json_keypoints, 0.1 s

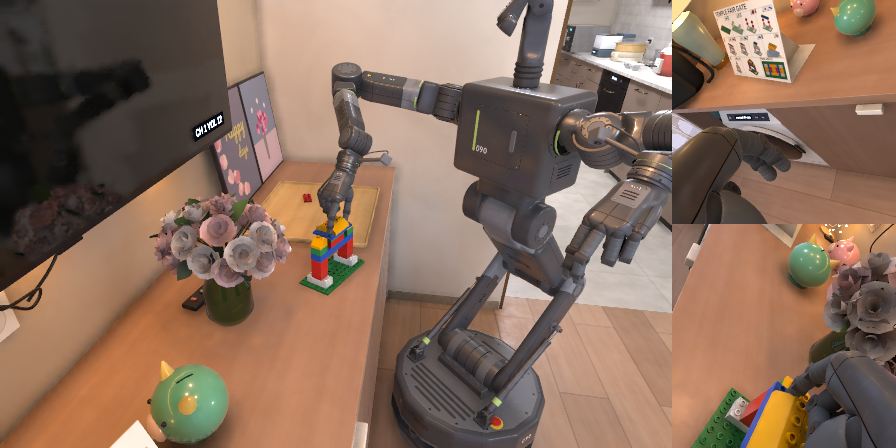R 444 -168 163, 2 0 -100, 89 45 2, 33, tips 18 20 121, 15 91 125, 6 45 63, -10 43 56, -22 42 51. L 358 420 327, 0 -1 -100, -100 0 0, 77, tips 15 0 124, 24 -93 126, 6 -93 125, -10 -40 66, -21 -39 60. Base. Camera 983 671 692, -47 -75 -47, -84 54 0
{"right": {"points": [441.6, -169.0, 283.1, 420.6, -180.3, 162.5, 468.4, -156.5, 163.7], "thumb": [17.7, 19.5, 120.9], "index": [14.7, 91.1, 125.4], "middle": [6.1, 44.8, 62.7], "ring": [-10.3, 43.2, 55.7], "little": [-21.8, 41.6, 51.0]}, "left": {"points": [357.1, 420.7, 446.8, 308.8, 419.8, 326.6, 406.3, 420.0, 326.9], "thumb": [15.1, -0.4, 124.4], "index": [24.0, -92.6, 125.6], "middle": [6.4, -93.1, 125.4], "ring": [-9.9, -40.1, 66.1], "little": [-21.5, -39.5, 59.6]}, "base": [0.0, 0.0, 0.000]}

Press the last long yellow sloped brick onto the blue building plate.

{"right": {"points": [443.0, -169.5, 273.5, 425.5, -178.6, 153.6, 460.0, -161.7, 153.4], "thumb": [18.1, 41.7, 112.8], "index": [17.3, 53.1, 120.9], "middle": [6.1, 44.8, 62.6], "ring": [-10.6, 43.5, 55.4], "little": [-21.4, 41.5, 51.1]}, "left": {"points": [358.4, 420.2, 446.7, 310.0, 419.4, 326.7, 407.2, 419.6, 326.8], "thumb": [15.2, 0.0, 124.5], "index": [24.2, -93.2, 125.6], "middle": [6.4, -93.3, 125.4], "ring": [-9.9, -40.2, 65.4], "little": [-21.0, -39.5, 59.3]}, "base": [-0.1, 0.0, 0.000]}
